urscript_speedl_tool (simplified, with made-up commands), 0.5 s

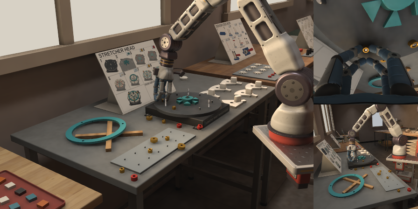R 7 515 1512, -19 98 -4, 29 1 -96, 12, tips 18 -14 146, 18 15 146, -18 8 146, -18 -6 146. Base. Camera 584, -1 34 94, 100 2 0

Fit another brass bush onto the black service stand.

speedl(in_tool([0.000, 0.000, 0.000, 0.00, 0.00, 0.00]), a=5)
rq_move(196)
set_thumb([0.000, -0.014, 0.001])
set_index([0.000, 0.022, 0.002])
set_middle([0.000, 0.023, 0.000])
set_ring([0.000, -0.026, 0.000])
set_base([0.000, 0.000, 0.000])
